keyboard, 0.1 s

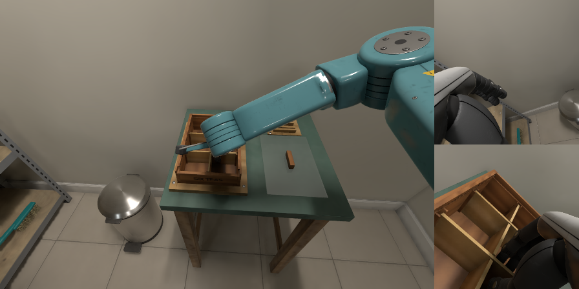R 4 432 384, 0 100 7, 7 -7 100, 18, tips 15 30 124, 21 63 125, 4 63 125. L -448 9 90, 0 100 0, 35 0 -94, 96, tips 15 12 123, 21 -106 124, 4 -106 125. Base. Head -20 46. Camera 481, 0 72 70, 100 0 0

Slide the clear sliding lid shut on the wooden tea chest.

R> r8
